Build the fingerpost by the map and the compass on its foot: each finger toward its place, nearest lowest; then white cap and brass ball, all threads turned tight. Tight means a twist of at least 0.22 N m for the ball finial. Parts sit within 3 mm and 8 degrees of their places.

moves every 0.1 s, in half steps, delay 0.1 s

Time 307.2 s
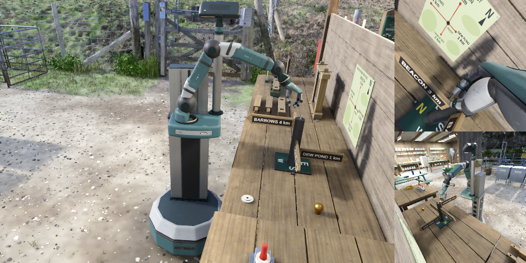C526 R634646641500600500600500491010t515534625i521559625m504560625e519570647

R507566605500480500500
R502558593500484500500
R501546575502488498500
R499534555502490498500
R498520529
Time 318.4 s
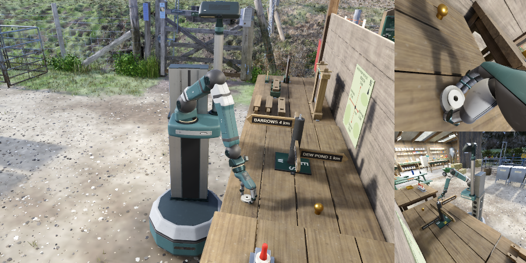C526 R561726536500600500554500416051t515509625i521576626m504576626e520596594

Rt501517498i499493498m500494499
R500492500t501518498i499491498
R500478500t501518498i500489498m500492498
R500456500t501517498
R500434500
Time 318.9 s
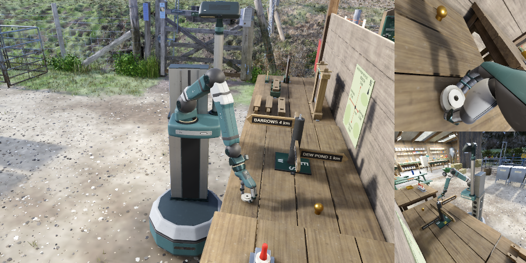C526 R561724536500600500554500416048t515512624i521576625m504575625e520595594

R502418500
R505410503
R517412515500496500500
R539418531500490500500
R557424548500484500500
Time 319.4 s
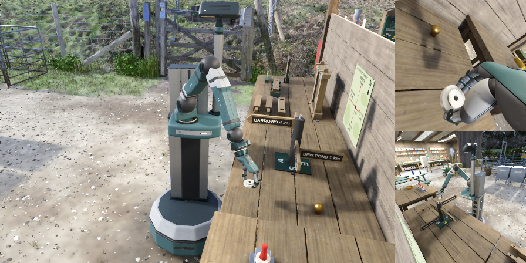C526 R564702538500600500556500417048t515512624i522575625m504575625e514582605

R566428556500482500500
R567432562500482500500
R566432564502482500500
R562432567502482500500
R561432569500482500500
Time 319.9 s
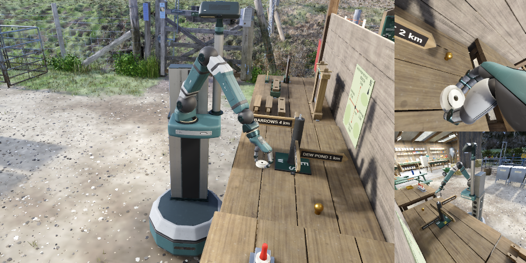C526 R580684553500600500568500427048t515512624i522575625m504575625e512574619

R559432572500480500500
R558432574500480500500
R556432576502482500500
R552432577502482500500
R549432580502482500500
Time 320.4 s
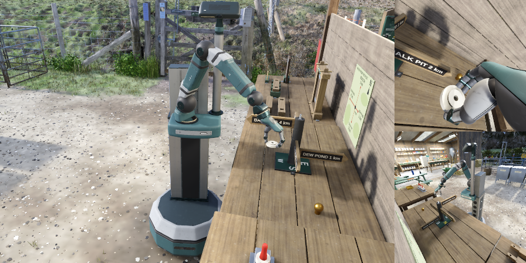C526 R594666571500600500580500440048t515512624i522575625m504575625e509569631

R547432580500482500500
R545432581500482500500
R541432584500482500500
R537434584500482500500
R533436581500482500500
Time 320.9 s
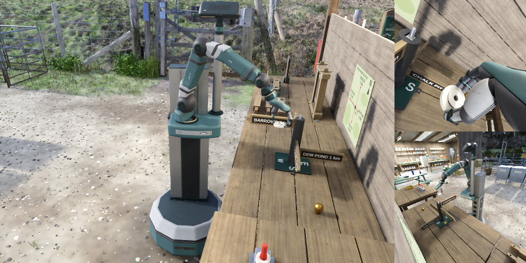C526 R606649591500600500589500454048t515512624i522575625m504575625e505566639

R527446572502486500500
R520456557502488500500
R512472538500492500500
R506486519
hold
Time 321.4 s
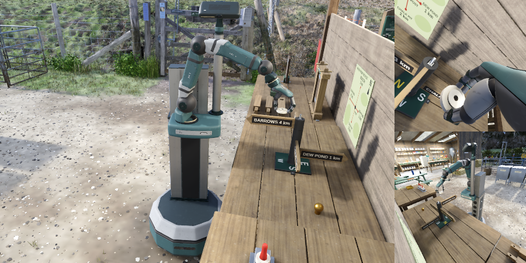C526 R611637605500600500593500464048t515512624i522575625m504575625e502565644

hold
hold
hold
B501500501
R500500500500500500500 B506500507
B516500519
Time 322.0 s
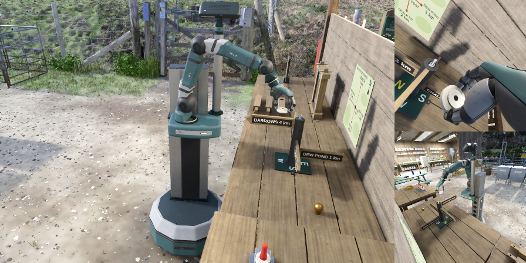C526 R611637606500600500593500464048t515512624i522575625m504575625e502565644

B528501533
R500500498 B539502547
B548502557
R500500502 B556503565
R502500500 B562504572
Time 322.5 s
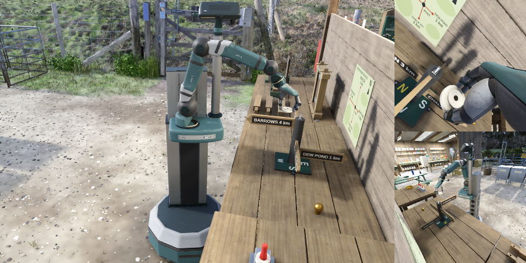C526 R619637607500600500598500479048t515512624i522575625m504575625e505565630

B566505578
B566505578
B565505576
B562504572
B557504566
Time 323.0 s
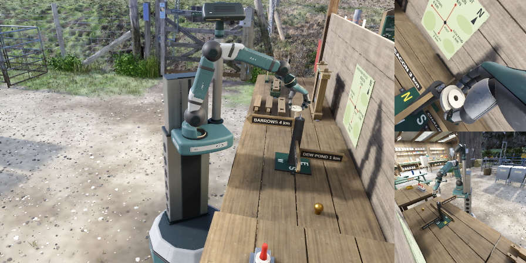C526 R632637613500600500600500507048t515512624i522575625m504575625e516565604

B549503557
B540502547
R498498500 B530502534
B519501522
hold
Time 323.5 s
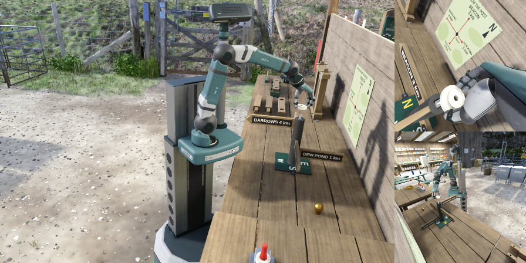C526 R640637618500600500597500525048t515512624i522575625m504575625e529565587

R498500500
hold
hold
hold
hold
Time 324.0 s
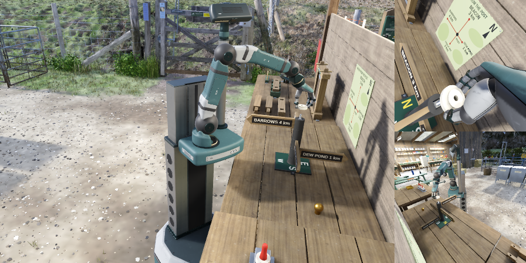C526 R640637618500600500597500525048t515512624i522575625m504575625e530565586

R500502500 B500500500
R503520504498496500500
R505538507496494501500
R506542509
R503534505500498498500
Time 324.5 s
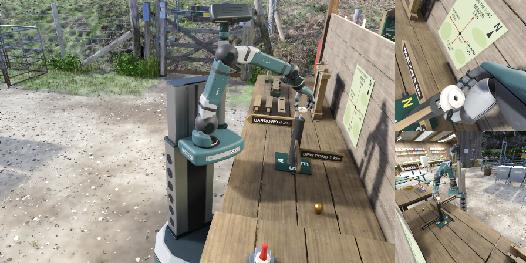C526 R641643619500600498596501527048t515512624i522575625m504575625e532565587

R500522502500498498500
R500518500
R500516500
R500512500
Rt500517498i499490499m501492498
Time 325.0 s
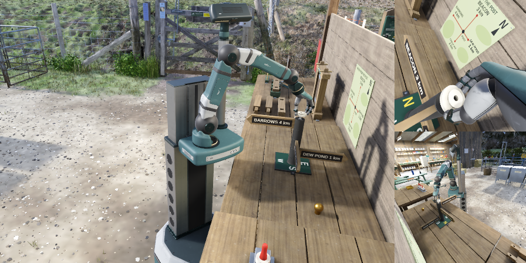C526 R642648619500600498596500528048t515512624i522575625m504575625e534566587

hold
R500500500
hold
hold
R498508500
R498518500
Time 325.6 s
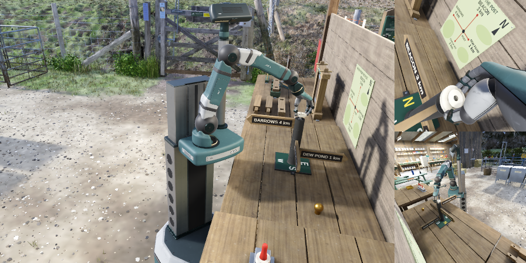C526 R642649619500600498596500528048t515512624i521575626m505575625e534566587

R500526500
R500524500
R500514498
hold
hold
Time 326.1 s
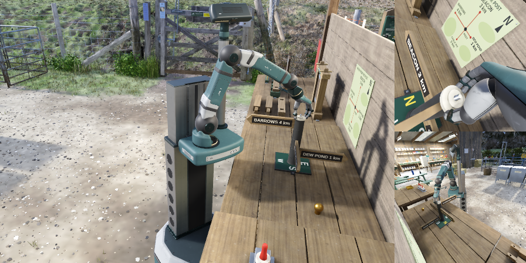C526 R642654620500600498596500528048t515512624i521575626m505575625e536567588

R500500500
Rt500513499i500492499m500494499
Rt500504500i500497500m500498500
R500498500t500499500i500501500m500501500
R500496500t500497500i500503500m500503500
R498492500t500496500i500505500m500505500
R498470500t500488499i500516499m500516499
R501446496t500492500i500513500m500513500
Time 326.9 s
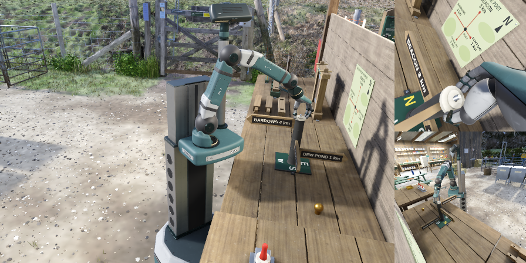C526 R641653620500600498596500528054t515508625i521578626m505578626e536567588

R506442480495498503500t500497500
R513458461489494506500m499502500
R522506434482490510500
R527552411476486513500
R528576396475484515500
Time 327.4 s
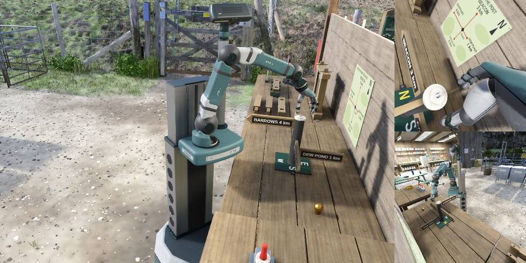C526 R644644612497600491595506532074t515502624i521591626m504590625e536566586

R525576393477484517500
R519574392479482516500
R515572391481482518500
R510572388482480520500
R507570384484480520500
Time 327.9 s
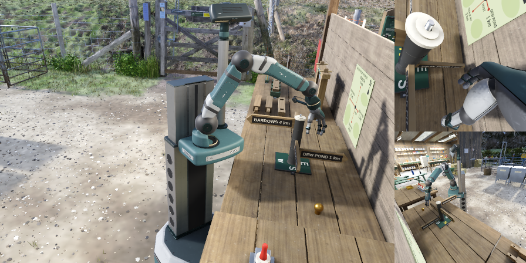C526 R649663584485594470586528542073t515502624i521591626m504590625e551573582

R503568385487480519500
R499566384490480520500
R495566385492478522500
R491566384494476522500
R485564385496476521500
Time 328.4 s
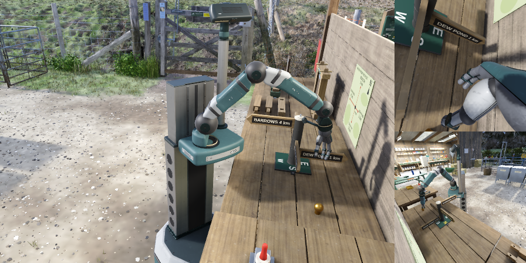C526 R649681555474586456570548553073t515502624i521591626m504590625e566583572

R481562385498478521500
R481558394502480520500
R482550408503480516500
R483540428502484512500
R485528448502488510500
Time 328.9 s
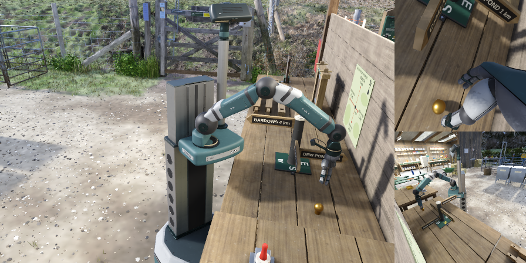C526 R644696527469581450548559564073t515502624i521591626m504590625e575596558

R493514473
R496504491
hold
R500498502500500500500
hold
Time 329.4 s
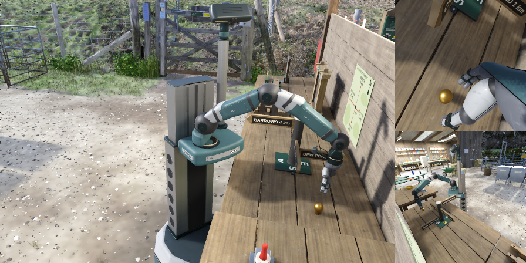C526 R642700519468580449542560568073t515502624i521591626m504590625e577601554

R500500500
R500504500t501505500i500497500m500495500
R500520500
R500540500m500495500
R500560498t500504500i500497500m500497500
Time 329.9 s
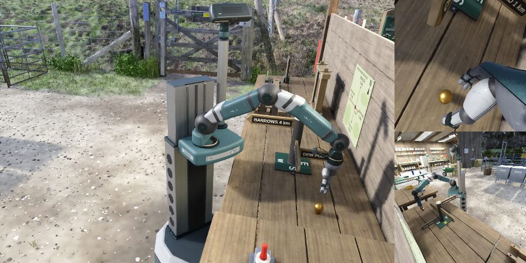C526 R642702519468580449542560568067t515506624i521589626m504587625e577601554

R497570496i500497500m500498500
R494562491500502500500t500503500i500497500
R491548484500504498500i500497500
R488538480500504498500t500503500i500499500m500498500
R488530480500504500500t500501500i500498500m500499500
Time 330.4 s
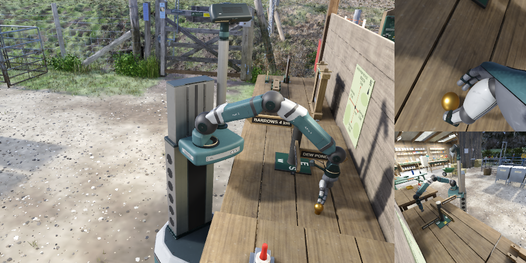C526 R641717518467580450543560567060t515510624i521585626m504584625e581609551

R493518487
Rt500499500
hold
hold
Rt500505500i500496500m500495500
hold
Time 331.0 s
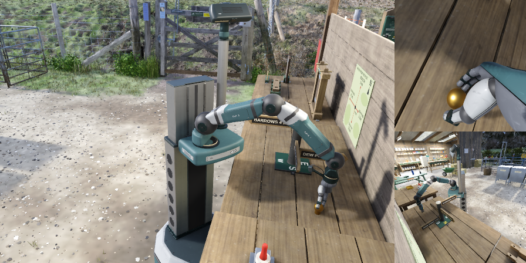C526 R639721515466580450544560566058t515510624i521583626m504583625e581611550

Ri500496500m500495500
R498500500t500504500i500495500m500495500
Rt500504500i500495500m500495500
Rt500504500i500494500m500495500
Rt500504500i500494500m500495500
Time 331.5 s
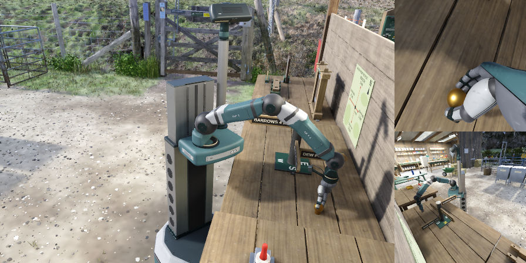C526 R639721515466580450544560566044t516517625i521577626m504575626e581611550

Rt499504500i500493500m500495500
Rt499504500i500493500m500494500
Rt500499500i500493500m500494500
Rt500504499i500497499m500499499
Rt501510498i500496498m500499498
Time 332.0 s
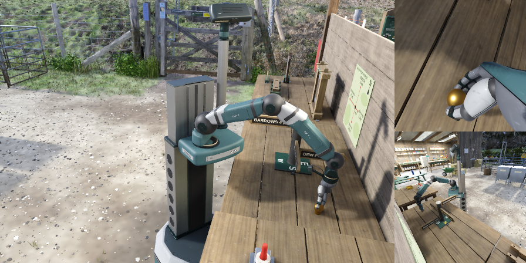C526 R639721515466580450544560566035t515519625i521569626m504569626e581611550

Rt501516497i499494498m500499498
Rt501513498m500497499
R500492500t501512498i499492498m500495499
R502478500i500491498
R502456500
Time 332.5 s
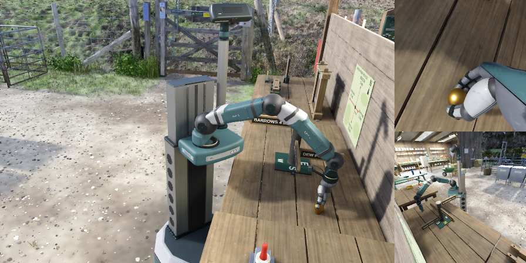C526 R639721515466580450544560566033t515522624i521569626m504570625e581611550

R500434500
R498418502t500510499i499492498
R501408506500498500500t501511498i499491498
R506412517500490500500
R511428536500476500500
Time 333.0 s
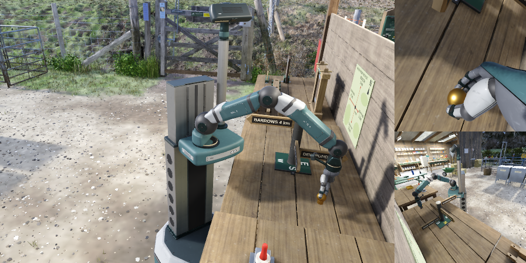C526 R640704515467580450544560567033t515522624i521569626m504570625e576602552

R515444552500466502500
R516452558500464502500
R513456556500464502500
R511458557500462502500
R512458559500462500500
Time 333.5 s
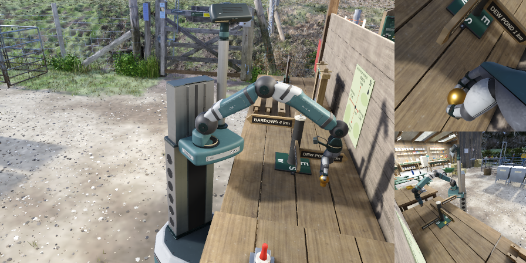C526 R644689527481580443524560576033t516522624i521569626m503570625e573593560

R512456559500464500500
R510456559500464500500
R509456557500464502500
R506458560500462502500
R506456560500462500500
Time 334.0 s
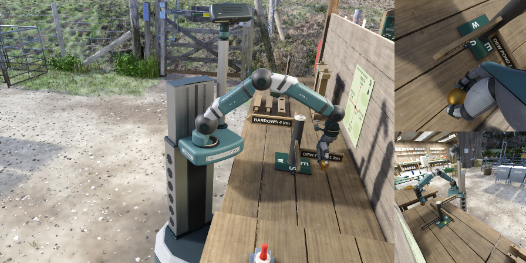C526 R647678543501580440497560580033t516522624i521569626m503570625e570588568

R504456560500464500500
R504456558500464500500
R502458559500464502500
R500458561500462502500
R500456561500462500500
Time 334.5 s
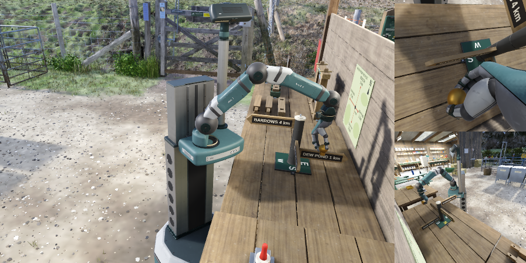C526 R650667559521580444470560575033t516522624i521569626m503570625e566583576

R498456560500464500500
R495456558500464502500t500511498
R496458560500464502500
R496458560500464500500
R492458561500462500500
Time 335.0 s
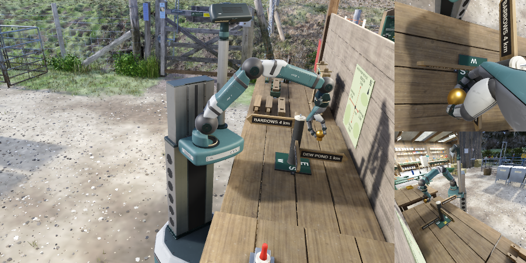C526 R650656575537581454446559560033t515522624i521569626m503570625e561579582

R489456559500462500500
R489456559500464500500
R487458560500464502500
R486458560500462502500
R485456558500462500500
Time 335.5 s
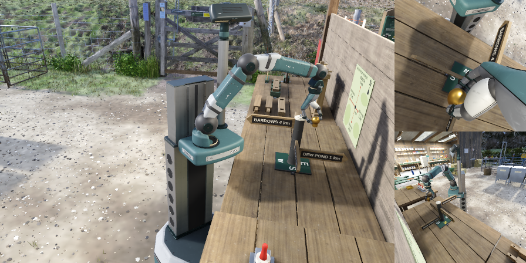C526 R648645592550581470429558540033t515522624i521569626m503570625e556576587

R483456558500464500500
R481456559500464500500
R481458559500464502500
R478458555500464502500
R478460553500464500500
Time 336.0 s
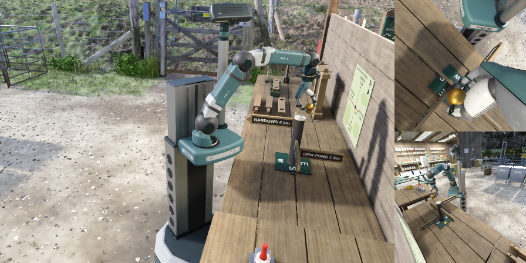C526 R644634608557582488420558514033t515522624i521569626m503570625e552574592

R480466545500470500500
R485472536500476500500
R490482522500484500500
hold
hold
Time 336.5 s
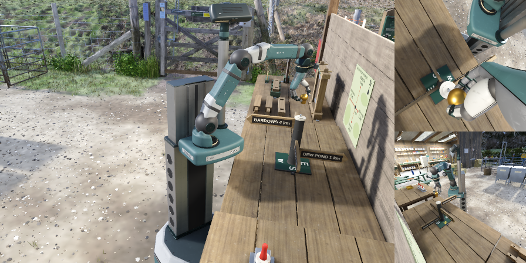C526 R640626619557582503418557494033t515522624i521569626m503570625e549573594

hold
hold
R498520500
R500542498
R500554498
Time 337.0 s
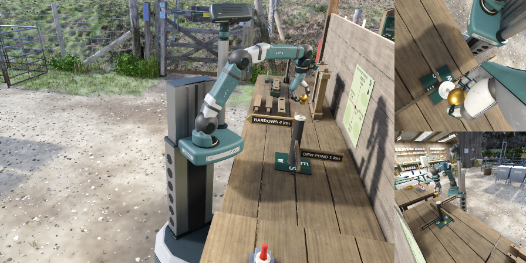C526 R640629620557582503418557494033t515522624i521569626m503570625e549573594

R500554498
R500544498
R500532498
R500522498
R498516500
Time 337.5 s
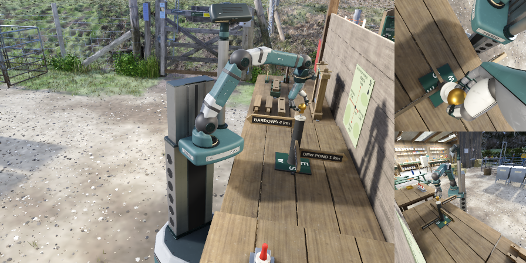C526 R640640619557582503418557494033t515522624i521569626m503570625e549573594

R500512500
R500508500
hold
R498500500
hold
hold
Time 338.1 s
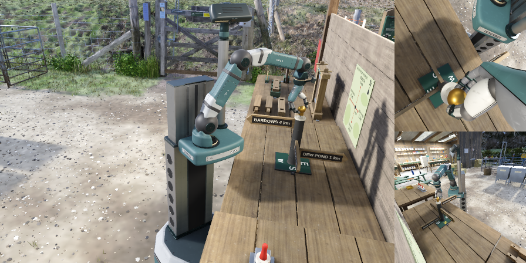C526 R640643619557582503418557494033t515522624i521569626m503570625e549573594

R500504498
R500508498500502500500
R498506500501508496500
R498502502503516493500
R499500504501534494500
R499500506502554498500
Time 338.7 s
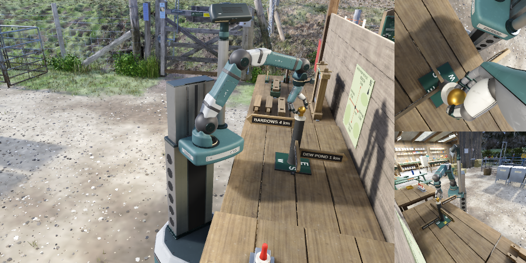C526 R640644619559581500419559499033t515521625i521569626m504569625e549573594

R500500510500580498500
R502500512500600498500
R504500511500612498500
R506500511500616498500
R508500509500616498500
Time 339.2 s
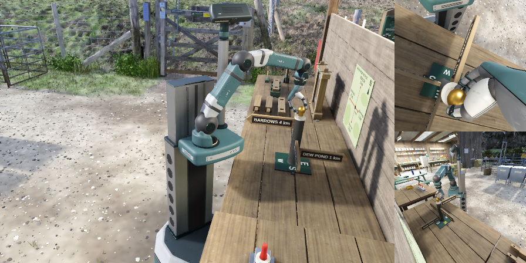C526 R639644620545580460440560553033t515521625i521568626m504569625e553575597

R507500507500616498500
R509500504500614500500
R511500502500614500500
R510500500500614500500
R510498498500616498500
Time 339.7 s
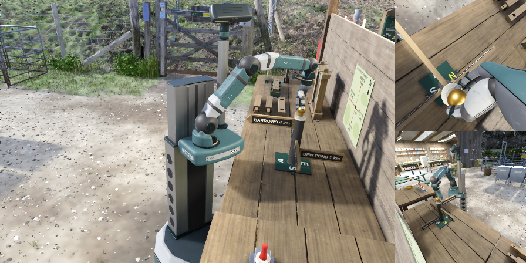C526 R640644621488580441515560578033t514520625i521568626m503569625e561581599

R509500496500616500500
R507500493500616500500
R504500491500616500500
R502498489500614500500
R500498490500614500500
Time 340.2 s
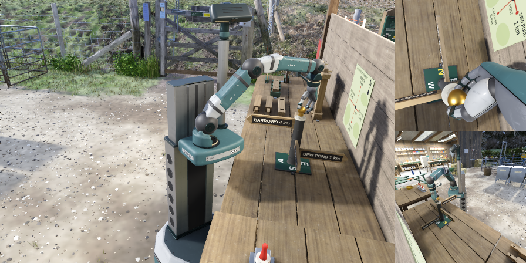C526 R641644621444580480576560527033t513521625i521568626m503570625e564583596

R498500488500614502500
R496500489500616502500
R494500489500616502500
R490500490500616500500
R488500492500614502500
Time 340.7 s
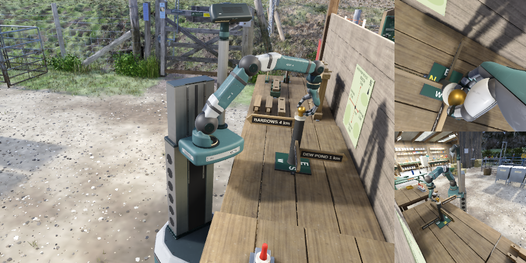C526 R642644620454580539562560449033t514521624i521568626m503570625e559578592

R487500495500616502500t503512498m501494499
R485500497500614502500
R484500501500614500500
R484500503500616500500
R487500507500616500500
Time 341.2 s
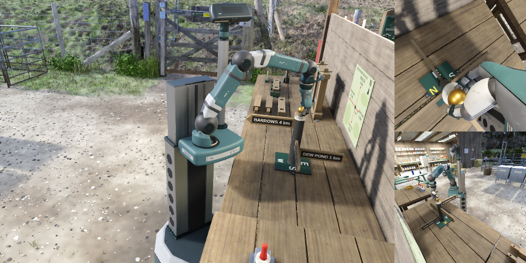C526 R641644619510580560488560421033t515522625i521569626m504571625e550573591

R487500509500610500500
R491500508500590500500
R493500507500562500500
R497500505500534500500
hold
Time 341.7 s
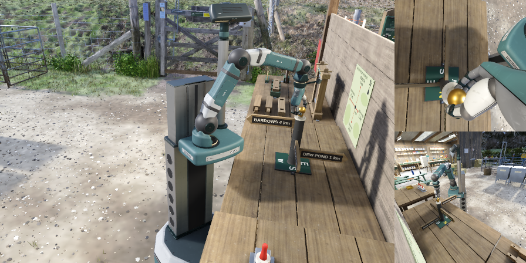C526 R640644619551580532432560458033t516522625i521569626m504571625e547571592

hold
hold
R501500504500496498500t500506499i499496499m500497499
R500500502500492498500t501500500i500500501m500499500
R500500502500486500500t500498500i500502500m500502500
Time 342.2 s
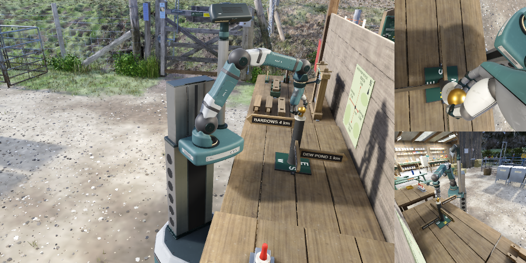C526 R640644619552580530430560461033t516522625i521569626m504571625e547571592

R502500502500480500500t500496500i500504500m500504500
R504500499500464500500t499493500i500508499m500508500
R504500497500446498500t499495500i500508499
R507500495500420500500t499498500i500504500m500503500
R509500496500400500500
